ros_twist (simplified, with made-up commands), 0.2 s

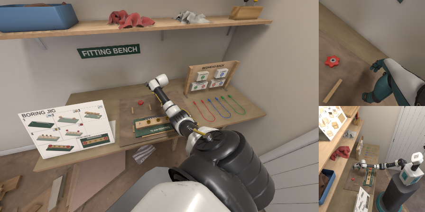R 580 -514 115, 0 0 -100, 87 -49 0, 72, tips 15 3 124, 24 90 126, 6 90 125, -10 41 66, -21 39 59. Base. Head -42 46. Camera 53 -60 699, 51 -46 -73, -68 -74 0

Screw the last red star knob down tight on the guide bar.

twist: {linear: {x: -0.003, y: -0.002, z: 0.001}, angular: {x: 0.00, y: 0.00, z: 0.00}}
gripper: {position: 0.072}
thumb: {thumb_x: 0.000, thumb_y: 0.000, thumb_z: 0.000}
index: {index_x: 0.000, index_y: 0.000, index_z: 0.000}
middle: {middle_x: 0.000, middle_y: 0.000, middle_z: 0.000}
ring: {ring_x: 0.000, ring_y: 0.000, ring_z: 0.000}
little: {little_x: 0.000, little_y: 0.000, little_z: 0.000}
cmd_vel: {linear: {x: 0.005, y: -0.004}, angular: {z: 0.50}}
head: {pan: 0.00, tilt: 0.00}
